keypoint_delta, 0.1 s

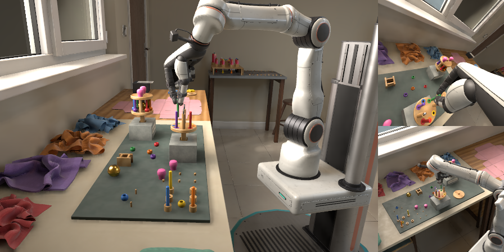R -35 205 957, 0 100 0, -58 0 81, 0, tips 21 53 176, 23 77 178, 9 63 89, -14 60 80, -31 60 72. Base. Camera 410, 0 30 95, 100 -1 0

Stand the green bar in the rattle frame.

R499515500t501510497i502489496m500500500r500500500l501500500 B500500500
